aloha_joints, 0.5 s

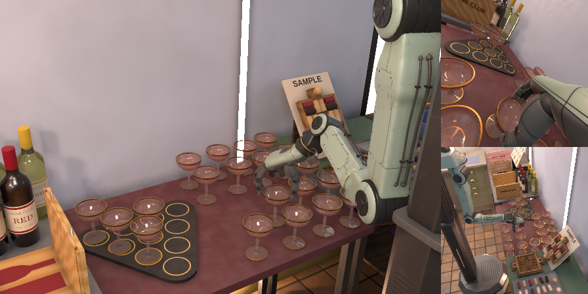R joints 20 -9 110 31 -80 -57, 462 -17 849, 0 0 -100, 80 60 0, 78, tips 19 7 149, 31 105 150, 8 104 149, -13 49 76. Torso joints 748. Base. Camera -546 779 1638, 77 -45 -45, -50 -87 2
[0.347, -0.161, 1.912, 0.538, -1.392, -0.996, 0.68, 0.019, 0.007, 0.149, 0.031, 0.105, 0.150, 0.008, 0.104, 0.149, -0.013, 0.049, 0.076, 0.748, 0.000, 0.000, 0.000]

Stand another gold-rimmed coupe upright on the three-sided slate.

[0.340, -0.160, 1.955, 0.529, -1.422, -0.959, 0.55, 0.020, 0.021, 0.149, 0.030, 0.097, 0.151, 0.008, 0.097, 0.149, -0.013, 0.050, 0.070, 0.748, 0.000, 0.000, 0.000]
